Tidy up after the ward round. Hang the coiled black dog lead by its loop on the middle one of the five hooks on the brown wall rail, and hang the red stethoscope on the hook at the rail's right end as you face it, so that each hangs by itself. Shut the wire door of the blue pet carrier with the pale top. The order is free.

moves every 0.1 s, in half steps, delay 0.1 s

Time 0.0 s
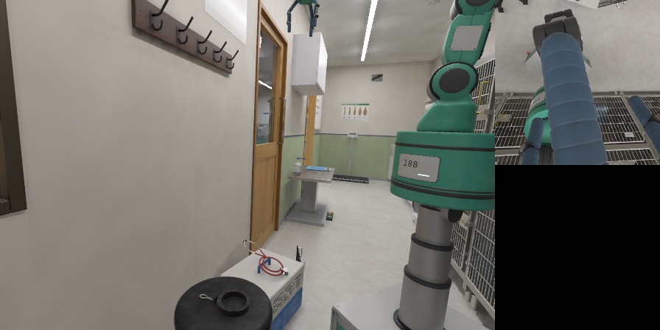C508 R564385560500600500461500592128e674319495

hold
R500502500
R500508500e500510500
R500518500e500520500
R500528500e500530500
R500536500e500536500
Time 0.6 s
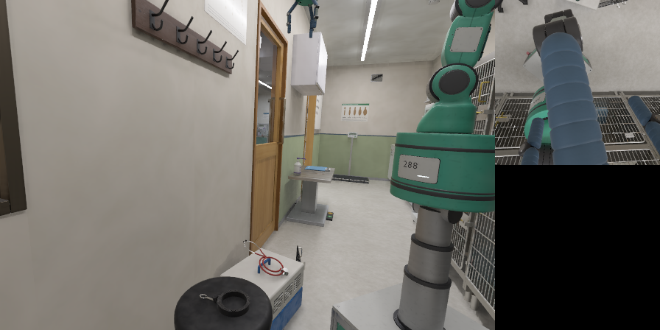C508 R564388560500600500461500592128e674321495

R500544500e500542500
R500552500e500544500
R500550500e500544500
R501546498e501544498
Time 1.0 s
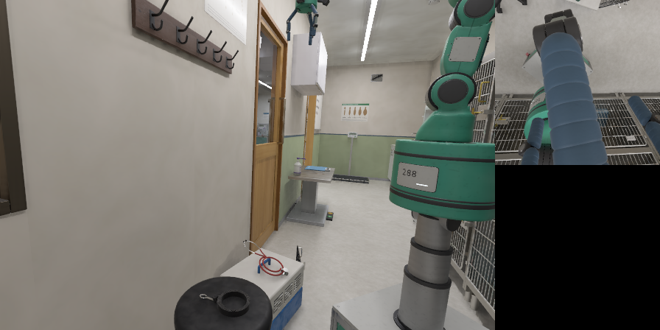C508 R564397560500600500461500592128e674329495

R501542498e501544498
R500542500e500544500
R499544502e500544500
R502544501e500544500
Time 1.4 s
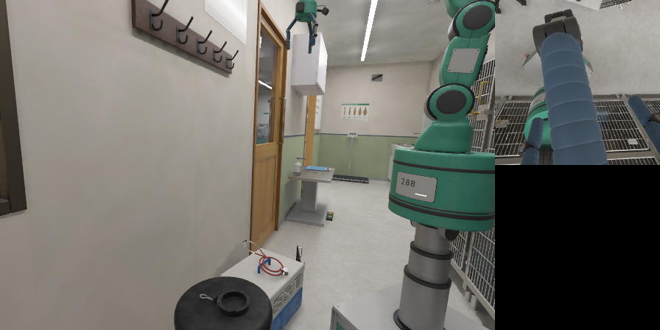C508 R564406560500600500461500592128e674338495

R503542499e500544500
R500542500e500544500
R500544500e500542500
R500544500e500542500
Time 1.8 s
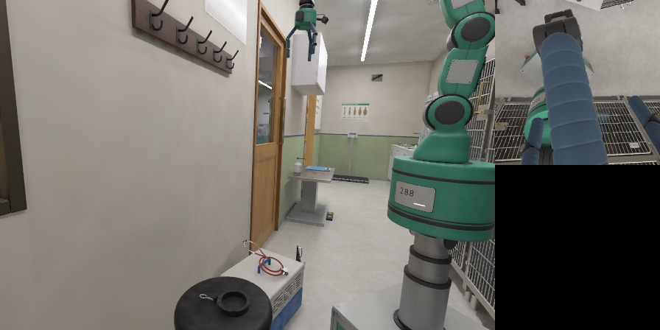C508 R564415560500600500461500592128e674347495

R500540500e500542500
R500538500e500542500
R500542500e500542500
R500540500e500542500
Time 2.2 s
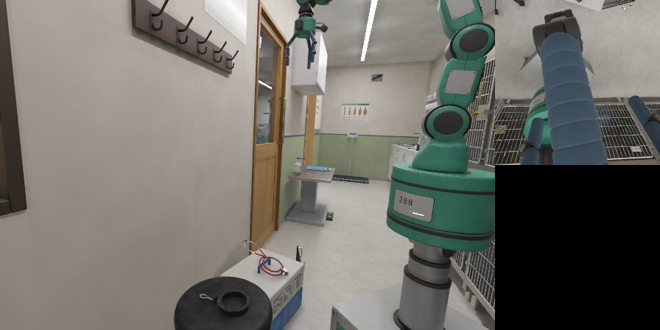C508 R564424560500600500461500592128e674356495

R500540500e500542500
R500540500e500542500
R500542500e500542500
R500540500e500542500
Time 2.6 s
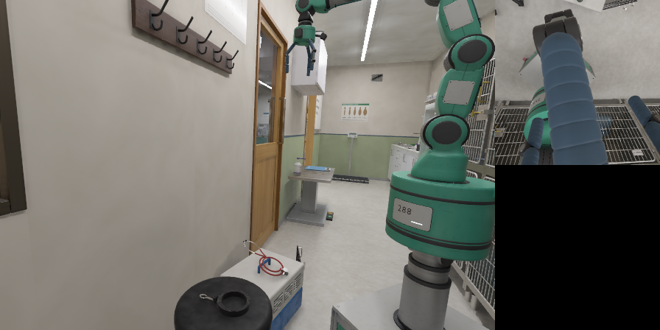C508 R564433560500600500461500592128e674365495

R500540500e500542500
R500542500e500542500
R500542500e500540500
R500540500e500540500
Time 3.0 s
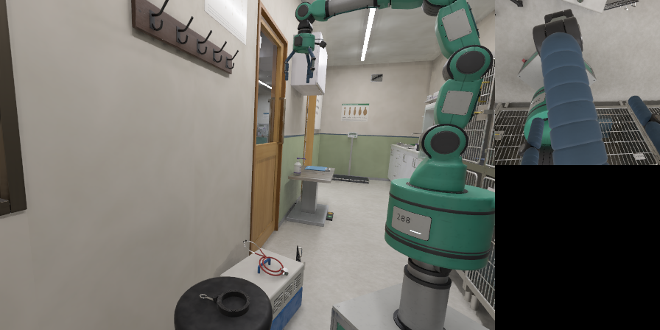C508 R564442560500600500461500592128e674374495

R500536500e500540500
R500530500e500540500
R500522500e500534500
R500512500e500520500
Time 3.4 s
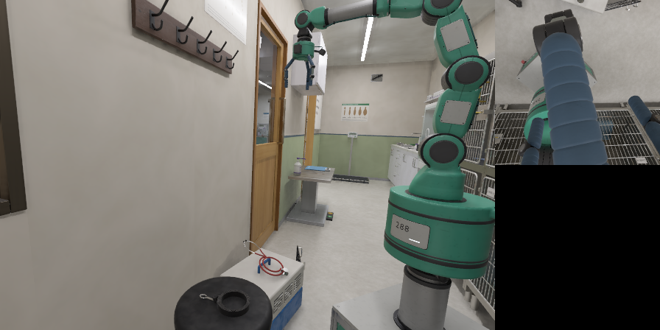C508 R564450560500600500461500592128e674382495

R500504500
hold
hold
hold
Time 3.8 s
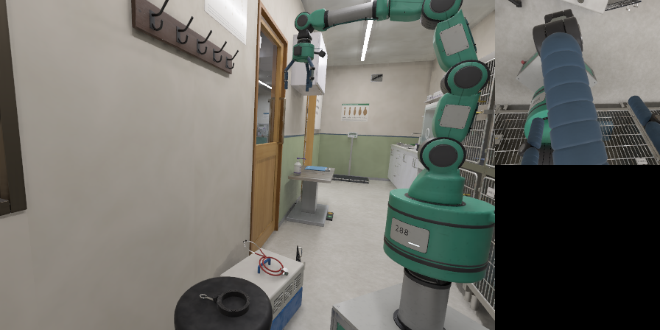C508 R564451560500600500461500592128e674385495

hold
R505522510500500500460
R510546521500498500460
R515572531499496502460
R518588538501496503460
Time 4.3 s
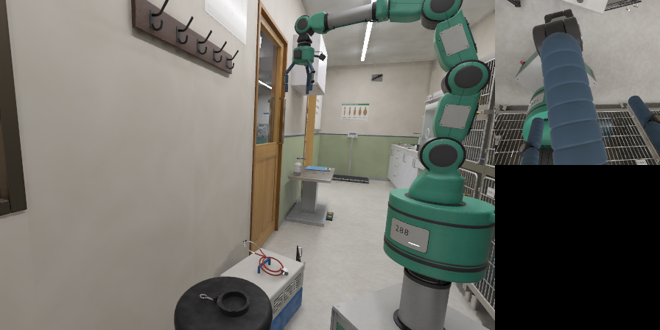C508 R565456562500600500461500592127e674385495

R521598545501496503460
R523600546501496503460
R524602544502496501460
R523602546502496501466
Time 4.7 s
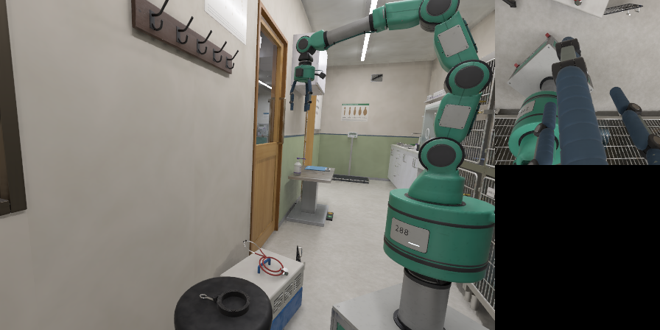C508 R569475570498600499458500591074e673386497

R520602546502496501500
R524602547502496504500
R523602546502494504500
R523600546
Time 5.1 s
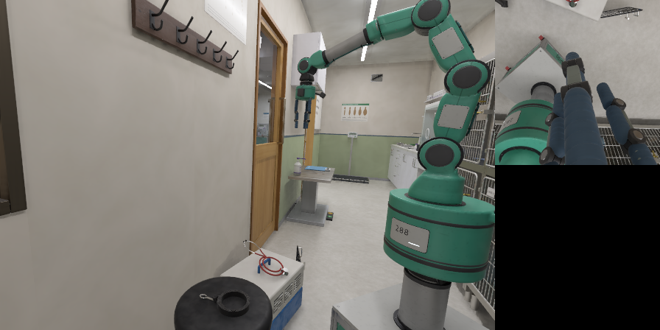C508 R573497580497600499455500589048e670389502

R520602546502496501500
R521602545503494502500
R523602546503494502500
R523602546503494502500
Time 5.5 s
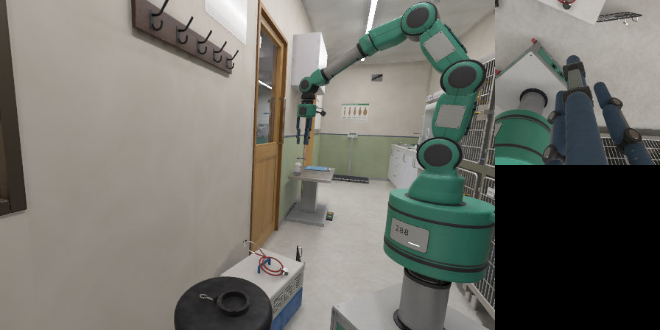C508 R578518590496600499452499588040e665392509

R523604546503496502500
R522602547503496502500
R523602546503494502500
R522602547503494502500
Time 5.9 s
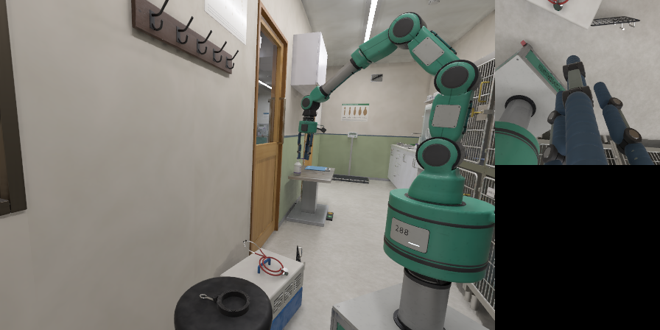C508 R583540599494600499449498586040e659398519

R521602545503494502500
R522602547503494502500
R522604547503494502500
R522602547505494503500
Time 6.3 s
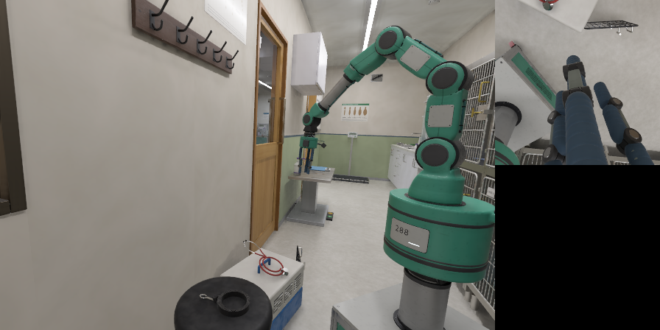C508 R587561609493600499445497583040e652406532

R520602546505494503500
R523602546503494502500
R522602547503494502500
R522602547505494503500
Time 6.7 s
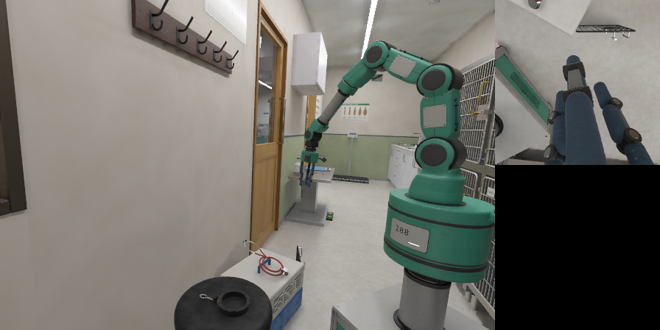C508 R592583619491600500441495581040e647416546

R520602546505494503500
R522604547503492502500
R522602547504492501500
R522602547506494502500
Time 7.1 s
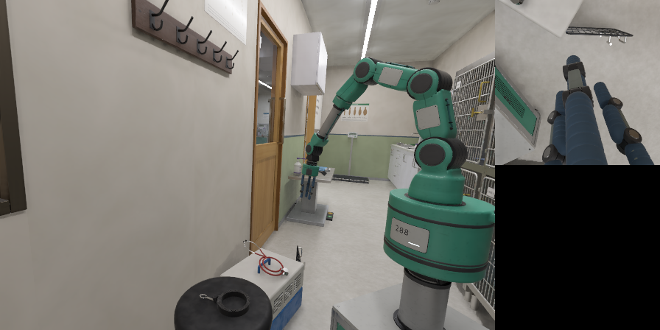C508 R596604628490599501437493577040e644430560

R520602546505494503500
R522602547505492503500
R522602547506492502500
R520602546506492502500
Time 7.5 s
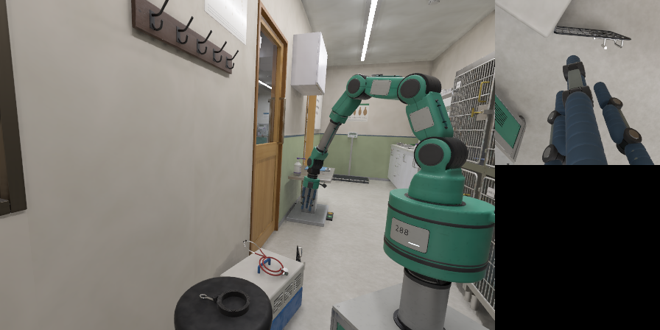C508 R601626638488599502433491574040e642446574

R522604547504492501500
R522602547503492502500
R519602548505494503500
R519602548506492502500
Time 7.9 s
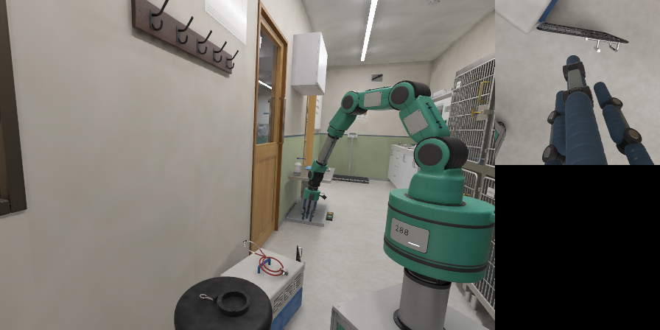C508 R606647648488599503429489570040e642465585

R519602548506492502500
R522602547506492502500
R522602547506492502500
R520602549506492502500
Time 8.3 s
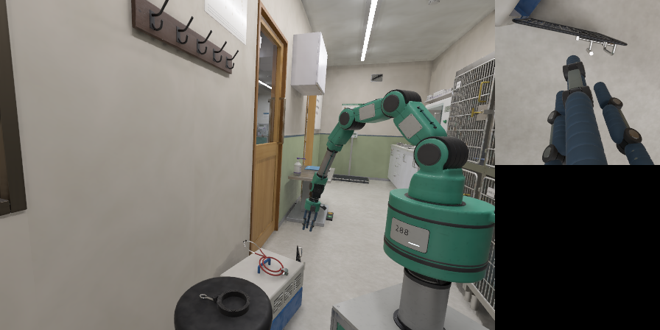C508 R610669657486599504425487565040e644485595

R520602549506492502500
R520602546506492502500
R519596544506492502500
R518584543506492502500
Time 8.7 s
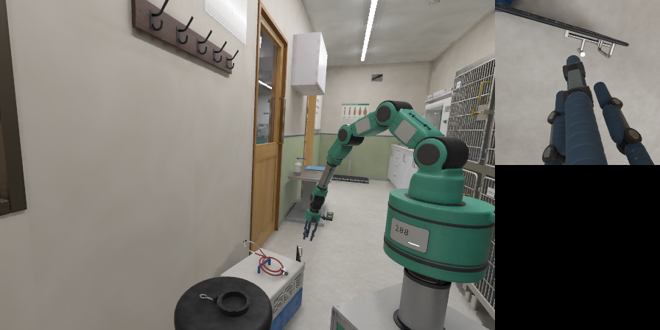C508 R615691667485599505422485560040e647507601

R513566532504494501500
R509546523504496501500
R503522514
hold
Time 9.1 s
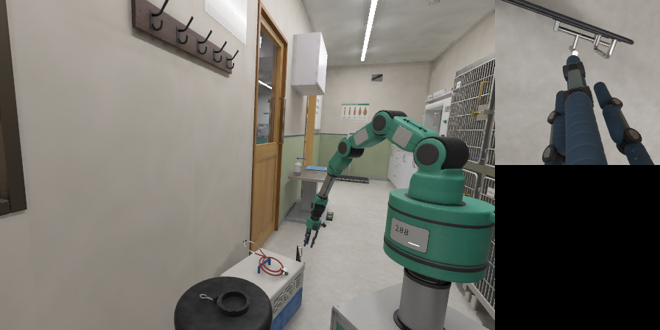C508 R618705673485599506419484556040e650524604

hold
hold
R499524502500500500492
R497548505
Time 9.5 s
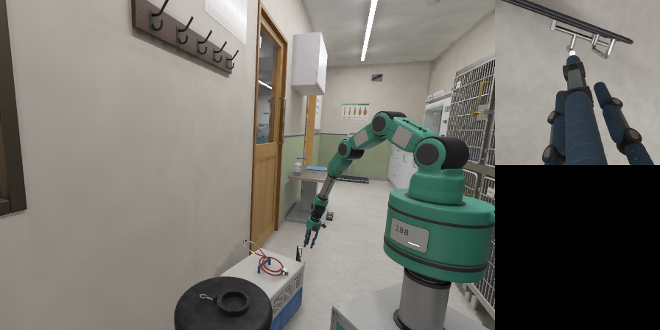C508 R618706674484599507419483556040e650525604

R497578505
R493586510
R493592507
R493582507
